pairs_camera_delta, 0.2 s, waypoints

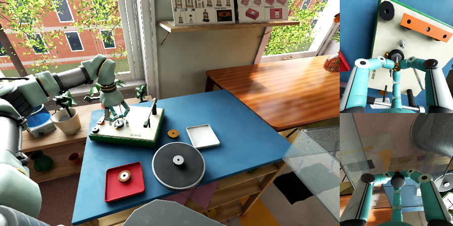R 456 107 236, 0 79 62, -91 -25 32, 15, tips 0 -13 144, 14 10 144, -13 10 145. L -241 24 685, 0 78 62, -66 -47 59, 13, tips 0 14 132, 12 -6 132, -13 -7 132. Base. Head 24 38. Camera 533, 0 -79 -62

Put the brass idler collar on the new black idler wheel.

R: position x=+0 y=-2 z=-1 grip=+26 thumb thumb_x=+3 thumb_y=+28 thumb_z=-20 index index_x=-46 index_y=-25 index_z=-62 middle middle_x=+46 middle_y=-23 middle_z=-53 | L: position x=+0 y=+10 z=+8 rotation rx=-0.1 ry=+0.3 rz=-0.4 grip=-12 thumb thumb_x=+0 thumb_y=-4 thumb_z=-2 index index_x=-7 index_y=+4 index_z=-5 middle middle_x=+8 middle_y=+5 middle_z=-5 | base forward=+0 left=+0 turn_left=+0.0
